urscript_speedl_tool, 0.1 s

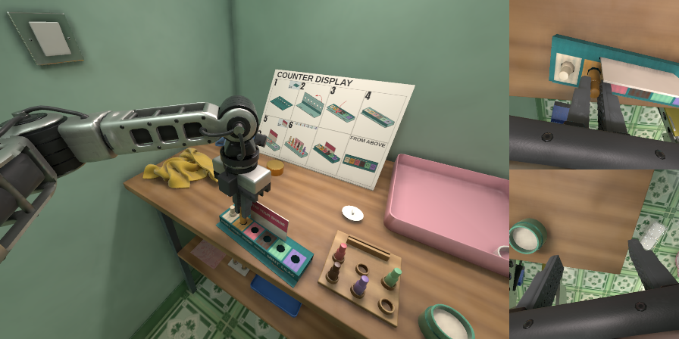R 406 274 76, -1 100 0, 98 1 -18, 76. L -26 333 310, 0 100 0, 76 0 -66, 10. Base. Camera 400, 0 59 81, 100 0 0

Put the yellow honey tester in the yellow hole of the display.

speedl(in_tool([0.000, 0.000, 0.000, 0.00, 0.00, 0.00]), a=5) # right
rq_move(80) # right
speedl(in_tool([0.001, -0.002, 0.026, 0.00, 0.00, 0.00]), a=5) # left
rq_move(255) # left
set_base([0.000, 0.000, 0.00])
